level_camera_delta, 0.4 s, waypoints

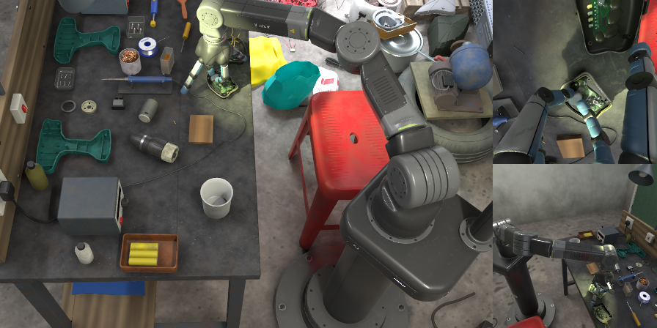R -27 1265 1058, 0 100 0, 61 0 -80, 11, tips 0 -12 147, 104 0 138, 0 15 146, -104 0 138. Camera 1293, 4 85 52, 100 -5 0

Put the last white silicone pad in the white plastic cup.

R500481499500500500489t500506497i497500501m500492496r507500504
